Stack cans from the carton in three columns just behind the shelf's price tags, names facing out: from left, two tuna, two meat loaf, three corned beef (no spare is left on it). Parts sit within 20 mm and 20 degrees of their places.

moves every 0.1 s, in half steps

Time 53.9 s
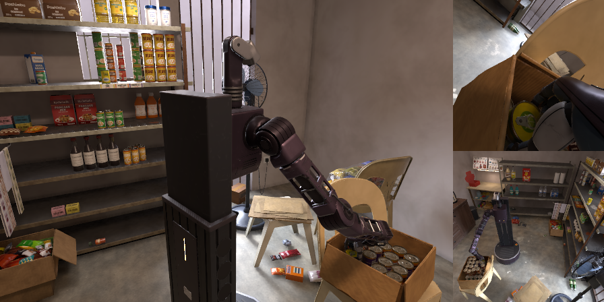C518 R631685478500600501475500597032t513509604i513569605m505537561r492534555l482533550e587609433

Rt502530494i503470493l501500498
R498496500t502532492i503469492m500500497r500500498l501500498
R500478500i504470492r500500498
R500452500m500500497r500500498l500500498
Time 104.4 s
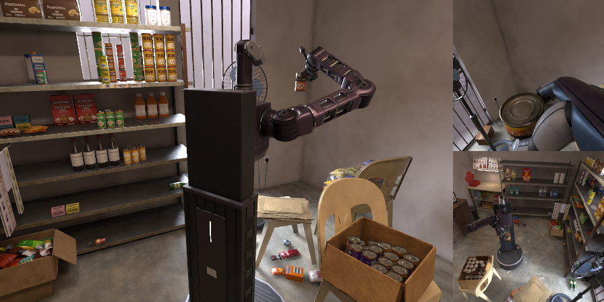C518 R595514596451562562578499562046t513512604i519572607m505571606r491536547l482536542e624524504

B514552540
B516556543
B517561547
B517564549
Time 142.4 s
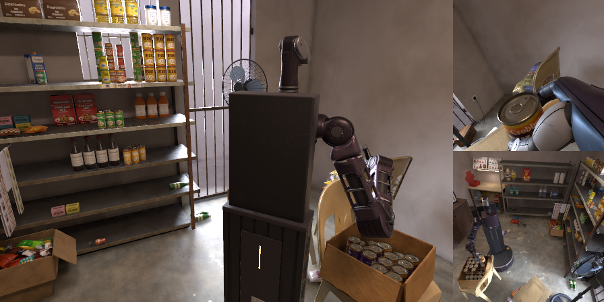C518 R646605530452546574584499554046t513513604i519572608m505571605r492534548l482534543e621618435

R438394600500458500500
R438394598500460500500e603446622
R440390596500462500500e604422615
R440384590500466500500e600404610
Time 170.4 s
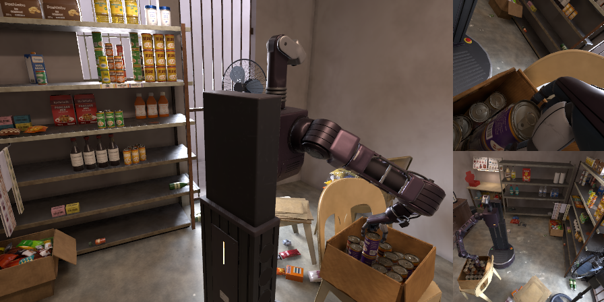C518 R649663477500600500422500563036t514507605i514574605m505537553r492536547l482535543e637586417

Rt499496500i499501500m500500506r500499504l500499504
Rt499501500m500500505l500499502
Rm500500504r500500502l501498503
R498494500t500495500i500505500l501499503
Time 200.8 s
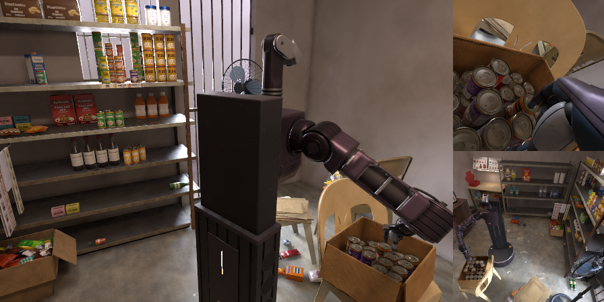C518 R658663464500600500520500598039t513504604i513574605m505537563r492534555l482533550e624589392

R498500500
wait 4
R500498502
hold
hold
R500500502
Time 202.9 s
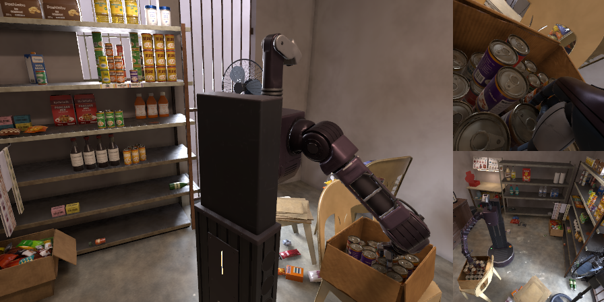C518 R657684466500600500520500598039t513504604i513574605m505537563r492534555l482533550e619602402

hold
Rt500506500i500494500
hold
Ri500494500
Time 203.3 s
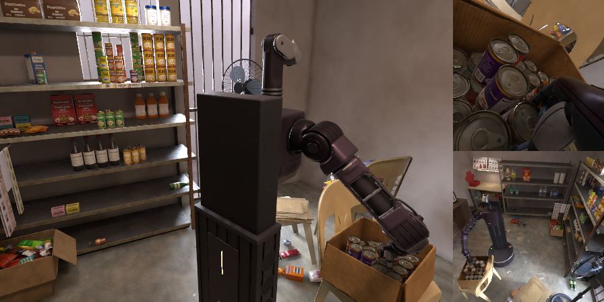C518 R658684466500600500520500598034t513507604i513571605m505537563r492534555l482533550e619602402

R498500500t500504500i500501500
Rt500506500i500493500
Rt501517498i502481498m501500497r500500498l500500498
Rt502527495i503470494
Rt502529493i503469492r500500497
R498496500t502531492i503469491m500500497l501500498
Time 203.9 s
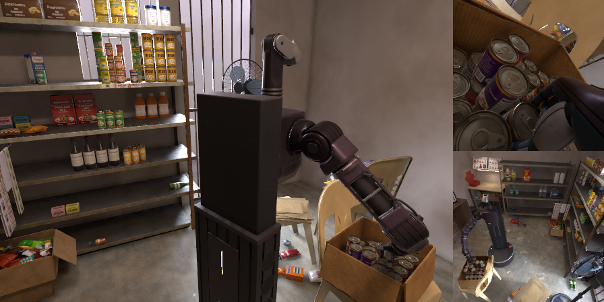C518 R657685466500600500520500598030t512510604i512568605m506537560r492534553l482533548e619602402

R498478500t503531492r500500498
R500452502m500500497r500500498l501500498
R500418502t502531492m500500497r500500498l500500498
R500394500
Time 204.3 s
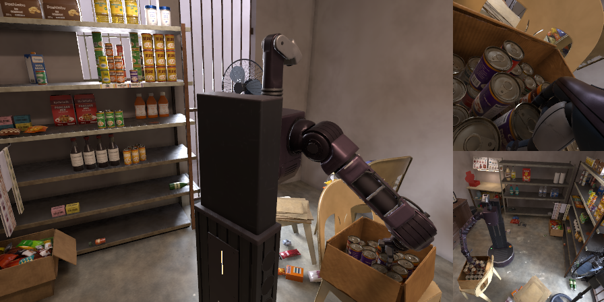C518 R658677466501600500520500598030t514510604i511568605m506537556r492534551l483533546e621598398

R498390500m500500498r500500498l500500498
R498400500
R496436502t500531492m500501498r500501498l500501499
R498470502
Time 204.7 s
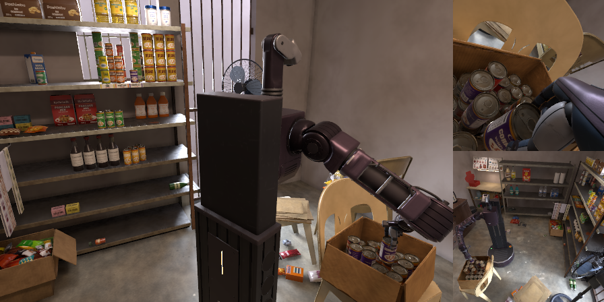C518 R658659465501600500520500598030t513510604i511568605m506537554r492534549l482533544e624587391

hold
hold
Ri505469491r499501499l500501499
R507498507500510500500
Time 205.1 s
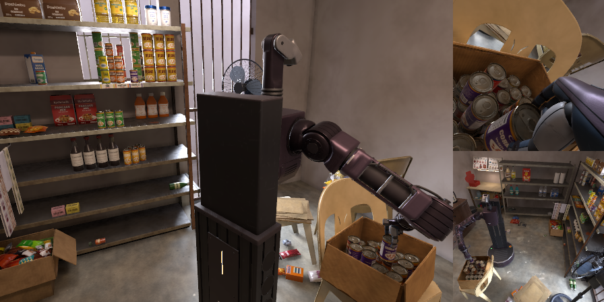C518 R658659466500600500520500598030t512510604i511568605m506538553r492535548l482534544e625586391

R524500520500526500500
R539502533500542500500
R548504540500550500500
R541504537500544500500
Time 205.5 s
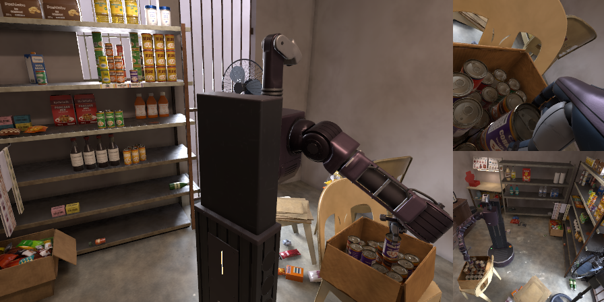C518 R664659470500600500542500591030t512510604i511568605m506538553r491535547l482535543e624592395

R528508526500532500500
R515512515500518498500
R506514505
R502514502t500516498i503483498
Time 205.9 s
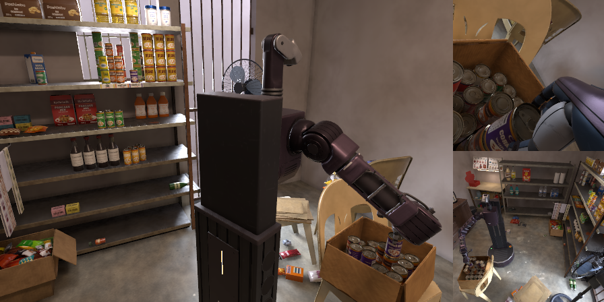C518 R668662474500600500555500584030t512510604i511568605m506538553r491535547l482535543e623597400

Rt499500500i500499500
Rt500498500i500502500
Rt500497500i499504500
Rt501490500i500510500m500499502r500500501l500500501
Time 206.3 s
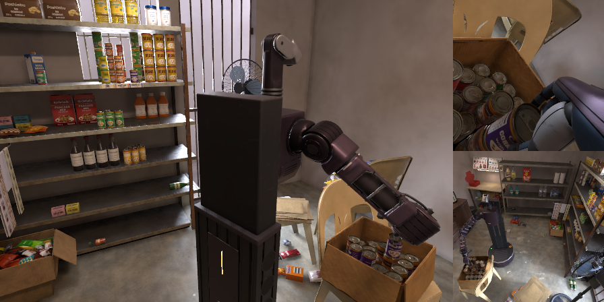C518 R668663474500600500555500584034t512507604i511571605m506538553r491535547l482535543e623597400

Ri501509500m500500505r500498503l500500503
Rt501495500i502504500m500500505r500499505l500499503
Rt500501500i501499500m500500505r500499503l501498504
Ri501498500m500499504r500500502l500499503
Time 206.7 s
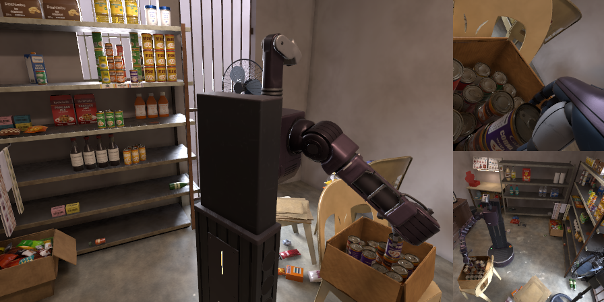C518 R668663474500600500555500584046t513499605i512578605m506537558r491534551l482534546e623597400

Rt500502500m500499504r500500502
hold
Rr500500502l500500501
R498484500t500494500i500506500r500500502
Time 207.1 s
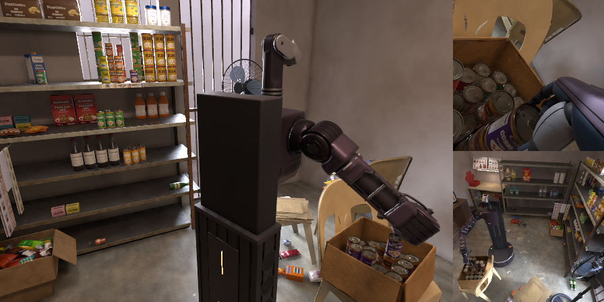C518 R668663474500600500555500584042t513502605i513577605m506536562r491534554l481534549e623597400

R498456500500502502500
R502444496507508511500i500505500l501500501
R507458487516518527500t500498500i500502500r500500501
R510482479527526538500
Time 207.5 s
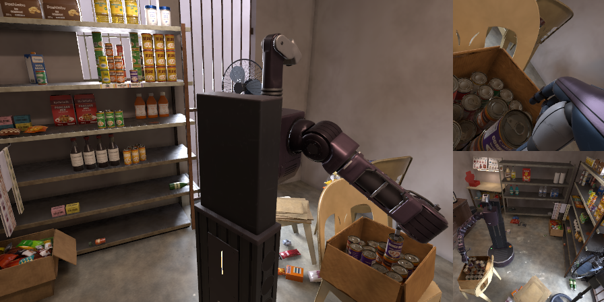C518 R669655472490599507561500580052t512495605i513584605m506536562r491534555l482534550e624593397

R514494475536530543500l500499501
R514498471540532543500
R514500471542534543500
R512502471544534540500
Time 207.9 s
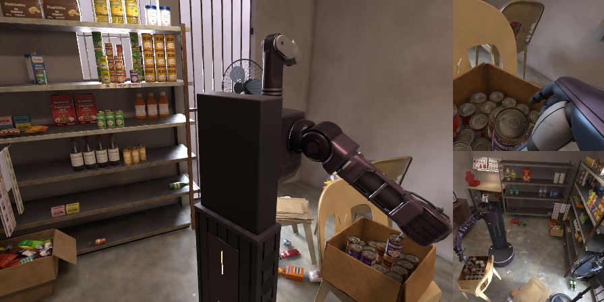C518 R671654468469588537576500565052t512495605i513584605m506536562r491534556l482533550e622593394

R510506471547534538500
R513516465549532536500
R516530454549532534500
R520542448547530528500
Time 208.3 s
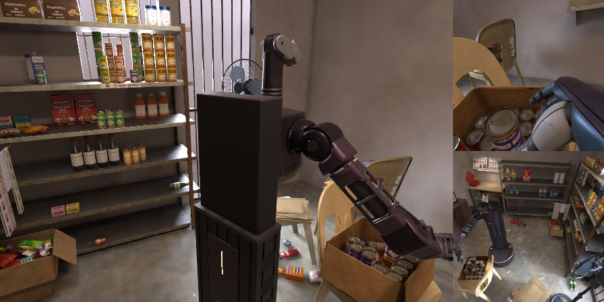C518 R673656462462566565587500550052t512495605i513584605m506536562r491534556l482533551e615602396

R518546448542528522500
R511538463531520515500
R502520482517510507500
R500506496
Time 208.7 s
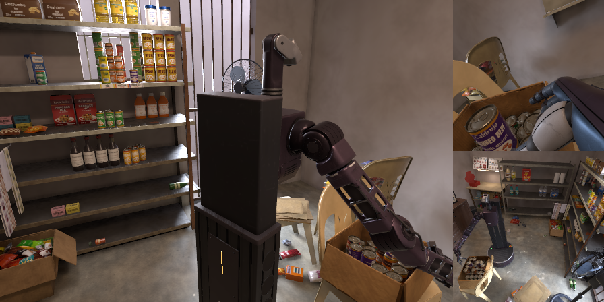C518 R676663455467546582593500537052t512495605i513584605m506536562r491534556l482533551e614608406

hold
R500498500498500500500
hold
hold
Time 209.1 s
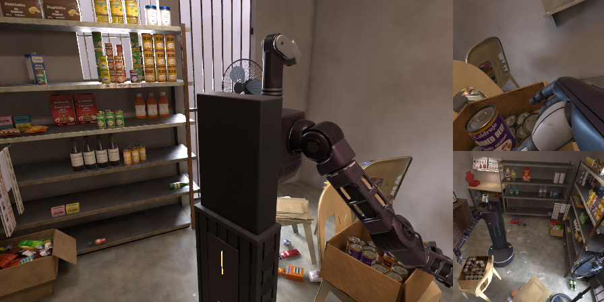C518 R676663455467546582593500537052t512495605i513584605m506536562r491534556l482533551e614608406

hold
Rt500499500i501501500m499500504
Rt500498500i503503500m499504519
Rt500496499i506504499m499524537
Rt500496499i506504499m500544537
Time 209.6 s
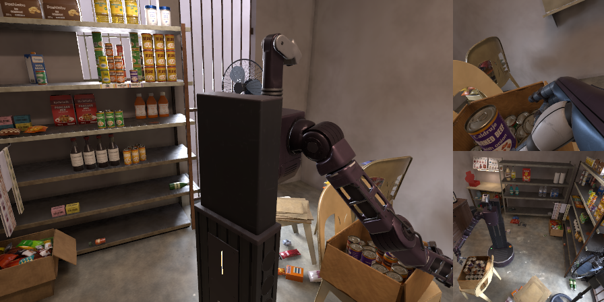C518 R676663455467546582593500537061t512492604i517585605m504547592r491534556l482533551e614608406

Rt500496499m499544522
Rm502532506
Rm501516500
hold
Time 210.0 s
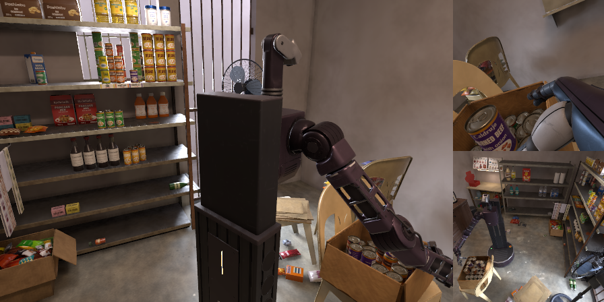C518 R676663455467546582593500537081t512489603i519588605m505588605r491534556l482533551e614608406

R497500506t500504501i500498500m500499500
R486508529t500508502i500496501m500494500r500500499l501500499
R477516556t500503501i500499500m500497500r501500500
R470520569r501500500
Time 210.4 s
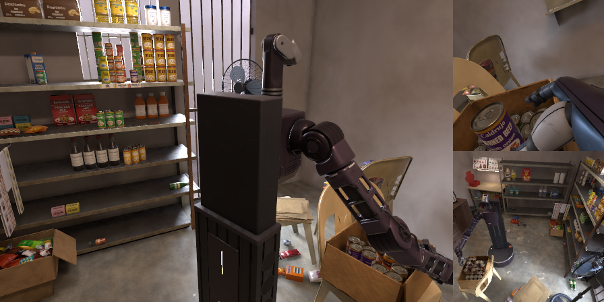C518 R674664460467546582593500537076t512495605i519581607m505585605r492534555l482533550e612610407

R470518569i501504499r500500501
R473512561r499500500
R478508550t500505500i501500499m500495500
R487502531i500498499
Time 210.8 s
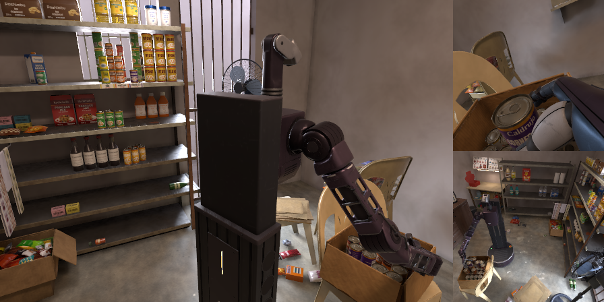C518 R669667472467546582593500537074t512496605i520582606m505583605r491534555l482533550e609613411

R493500515t500505500i500499499m500495500
Rt500504500i500502499m500495500
Rt500505500i500503498m500495500
Ri500503498m500495500
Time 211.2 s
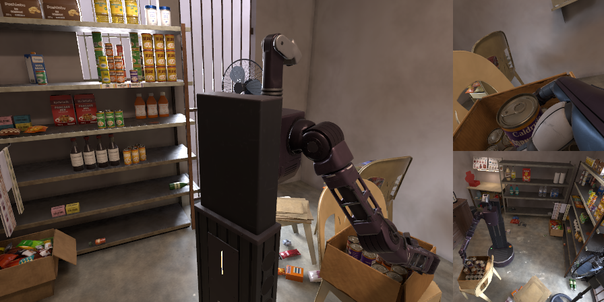C518 R669667473467546582593500537064t513502605i520579607m505577605r491534555l482533550e608614411

Rt500504500i500508498m500495500
Rt500504500m500495500
Rt500504500m500495500
Rt500504500m500495500
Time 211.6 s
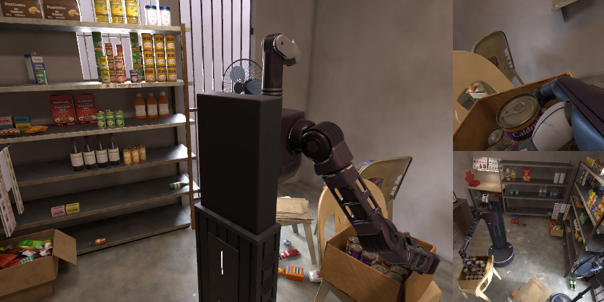C518 R669667473467546582593500537060t513507605i520587605m505571605r491534555l482533550e608614411

Rt500504500m500495500
Rt500504500m501500500
Rt500499500m500499500
Rt501511500i500494502m500494499r500500499
Rt501522497i500488503m500488497r500500497l500500498
Rt502530493i499484503m500484496
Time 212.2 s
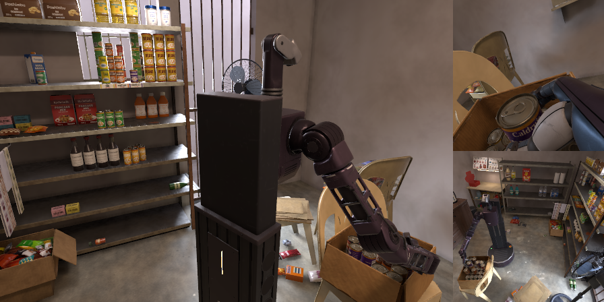C518 R669667473467546582593500537055t513509605i520584606m505570605r491534555l482533550e608614411

R500494500t502527494l501500498
R500474500t501526493i499491500m499479495r500500498l501500498
R500446500t501526493i500494500m499478494r500500498
R497410506500498498500r500500498l500500498e504468425
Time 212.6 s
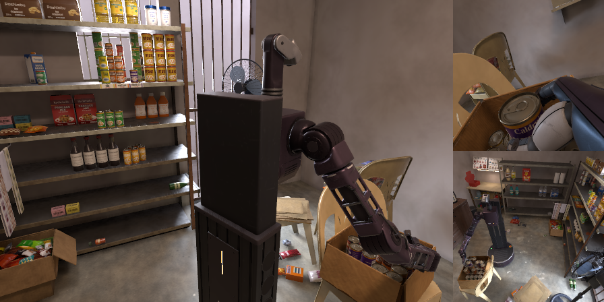C518 R669665473467546582593500537046t514513605i519573608m505571605r491533552l483533547e608613407

R491384517500492500500i501497500r500500498l500500498
R478374544502482500500
R468374569502472500500t500526493r500501498l500501498
R461378588502466500500
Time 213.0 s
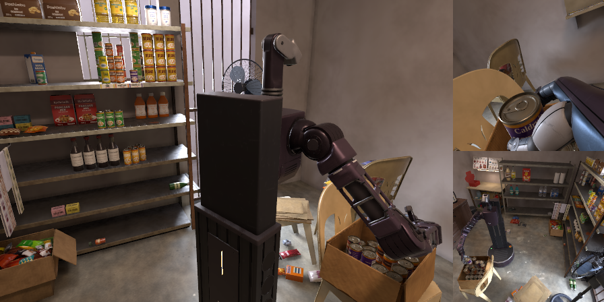C518 R667644478461546580590500544046t514514604i519573607m504571605r492533550l482533545e613603395

R462382590500462500500
R460380592500462500500t500526493r500501499l500501499
R460380590500462500500
R459378588500466500500e557458551
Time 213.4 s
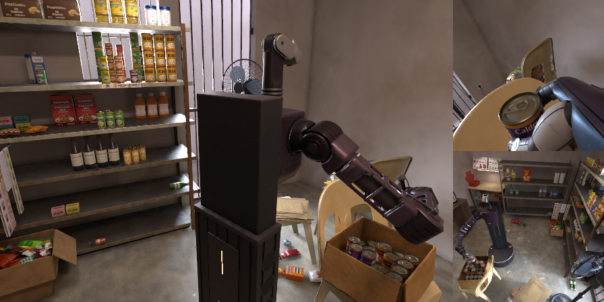C518 R658620497442546567576500566046t513514604i519573607m504571605r492535548l482534543e624595400

R457374584500470500500e553458554
R454372576500478500500t500526493r500501499l500501500
R452368570502484500500
R449366563502490500500
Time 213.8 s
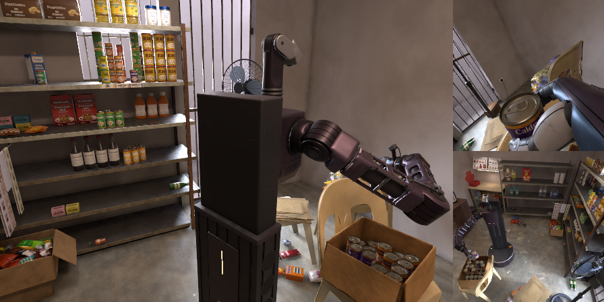C518 R650596511432546556564501577046t512514604i519573607m504571605r492536547l482535543e634587410

R449366555
R446362549500500500500
R444360543500506500500
R441360539500510500500
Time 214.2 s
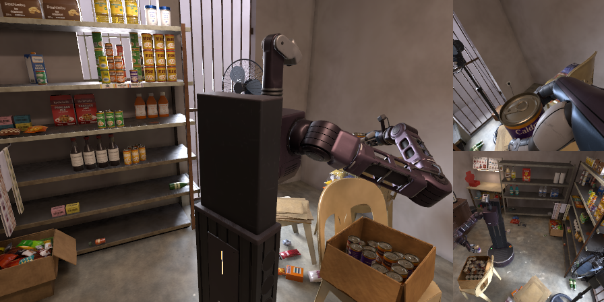C518 R640571521431546556563501578046t512514604i519573607m504571605r492536547l482535543e640578418

R441360533502514500500
R440362531502516500500
R438360529502516500500
R440362531500516500500
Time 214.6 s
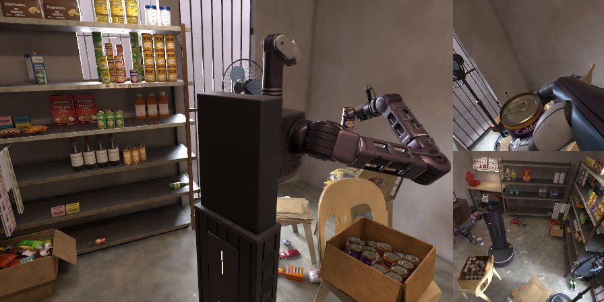C518 R630545528437546562570500571046t512514604i519572607m504571605r492536547l482535543e645566429

R440360531500516500500e508404574
R440360531500518500500
R438358529502518500500e492356545
R438360529502518500500e479340530
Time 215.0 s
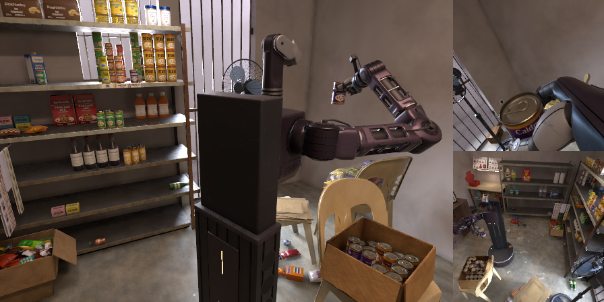C518 R620519534444547569578500563046t512514604i519572607m504571605r492536547l482535543e645546443

R440362527502516500500e463330515
R446378523500514500500e454358520
R456402520500512500500e455392516
R473438512e469436511
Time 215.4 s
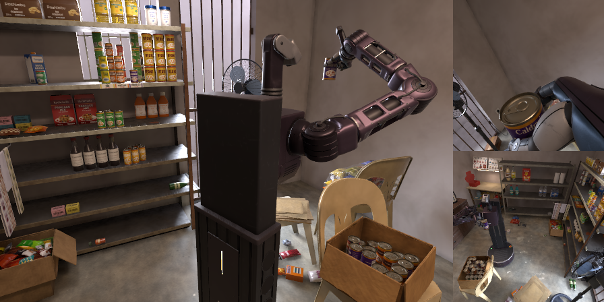C518 R610496539451546574583500555046t512514604i519572607m504571605r492536547l482535543e638518447

hold
hold
hold
hold
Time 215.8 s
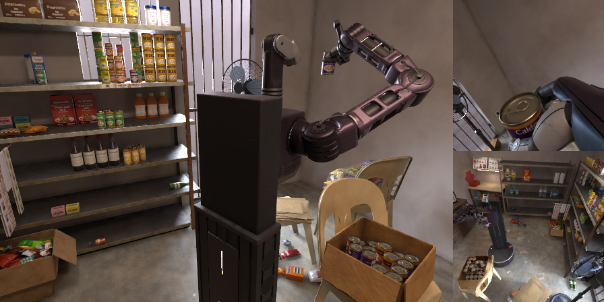C518 R609493540452546575584500554046t512514604i519572607m504571605r492536547l482535543e636515447

hold
hold
R494498501
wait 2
B500501501
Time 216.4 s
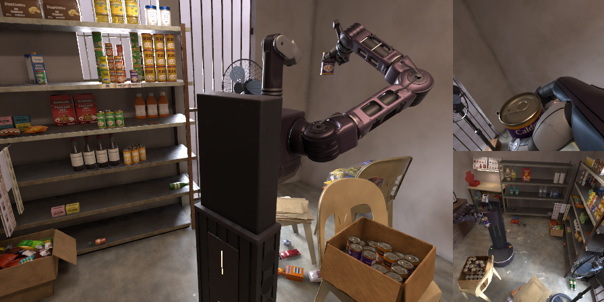C518 R609493540452546575584500554046t512514604i519572607m504571605r492536547l482535543e636515447

B501505502
B503511505
B504517508
B506522511
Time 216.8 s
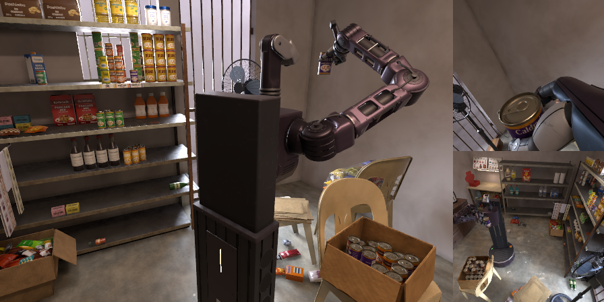C518 R607493543451546574583500555046t512514604i519572607m504571605r492536547l482535543e634515452

R494500503 B507528514
B508534516
B509539519
B511544521
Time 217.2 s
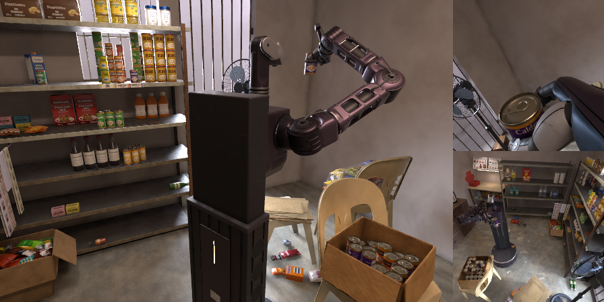C518 R594493559448546572581500559046t512514604i519572607m504571605r492536547l482535543e626515469

B512549524
B512554526
B513557528
B514561530
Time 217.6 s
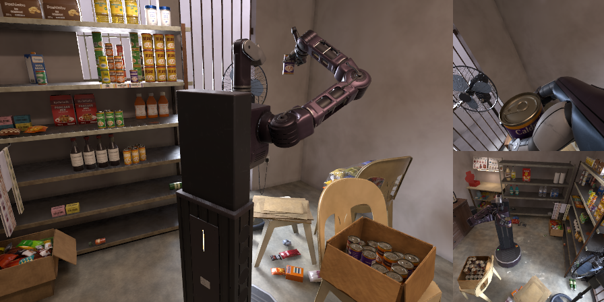C518 R577493580443546568577500564046t512514604i519572607m504571605r492536547l482535543e613515494

B515565532
B515569533
B516571534
B516573535
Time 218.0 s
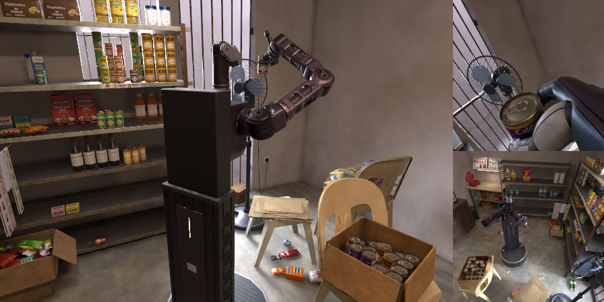C518 R546493610437546562570500572046t512514604i519572607m504571605r492536547l482535543e593515526

B516574536
B517577537
B517576537
B517577538
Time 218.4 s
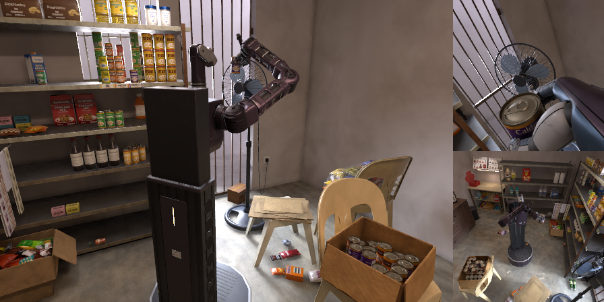C518 R512493638431546555562500578046t512514604i519572607m504571605r492536547l482535543e568515559

B517578538
B517577537
B517576537
B516574536
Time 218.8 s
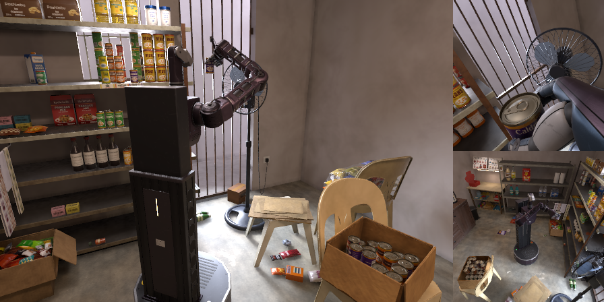C518 R475493662425546547553500585046t512514604i519572607m504571605r492536547l482535543e538515589

B516572535
B516570534
B515566532
B514563530
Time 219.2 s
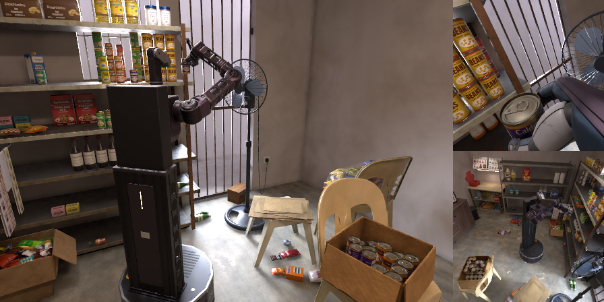C518 R438493681421546540545500589046t512514604i519572607m504571605r492536547l482535543e509515614

B514560529
Rt499526493i499497500m501477494 B513555527
B512552525
B511547523
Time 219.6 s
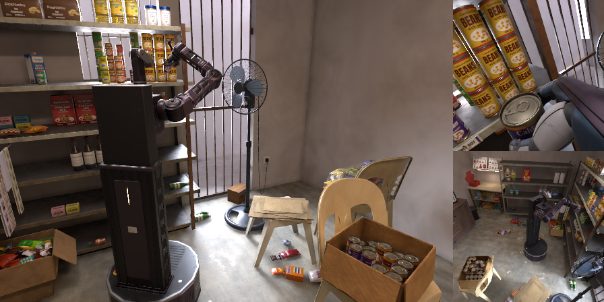C518 R408493693418546534538500593046t511514604i519572607m505571605r492536547l482535543e483515632

B510542521
B509536518
Rt503526493 B508532515
B506526512
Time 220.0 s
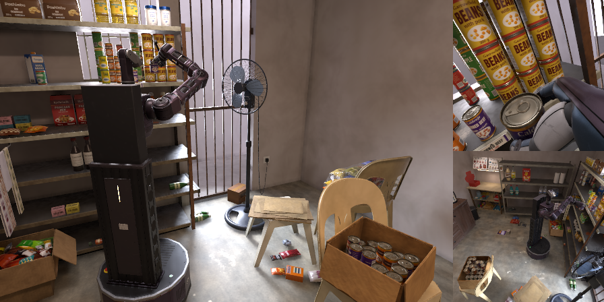C518 R386493700416546529533500594046t510514604i519572607m506572605r492536547l482535543e465515644

B505520510
B503514507
B502508504
hold
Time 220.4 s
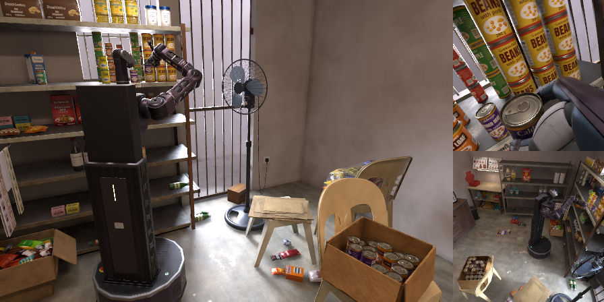C518 R378493702416546527531500595046t511514604i519572607m506572605r492536547l482535543e457515648

hold
hold
hold
hold
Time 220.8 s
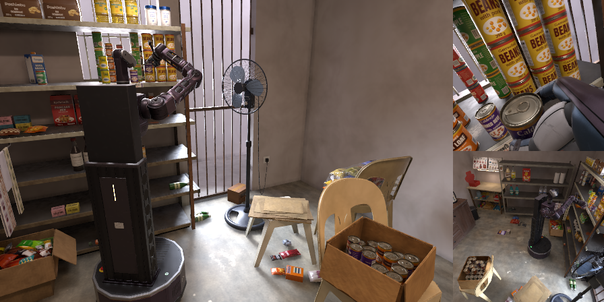C518 R378493702416546527531500595046t511514604i519572607m506572605r492536547l482535543e457515648

R474480520500502500500t503526493
R455460542500504500500
R435448558
R429450560500506500500
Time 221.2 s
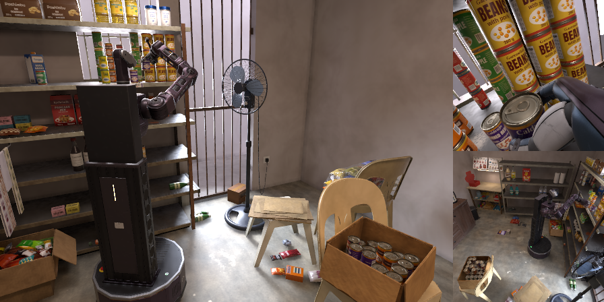C518 R372488709416546528532500595046t512514604i519572607m506571605r492536547l482535543e448511651

R426466555
R428480548502504500500
R427494542
R425500543
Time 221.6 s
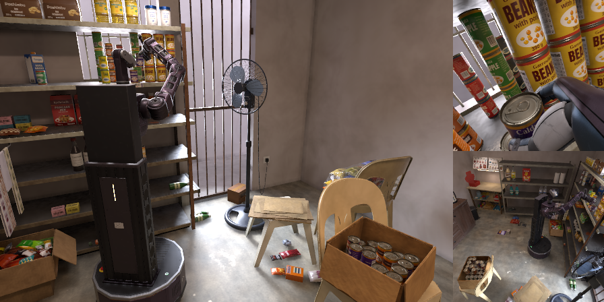C518 R359483720417547530534500594046t512514604i519572607m506571605r492536547l482535543e431507655

R423502541
R427502538
R444506527e436494498
R465510515e465496495
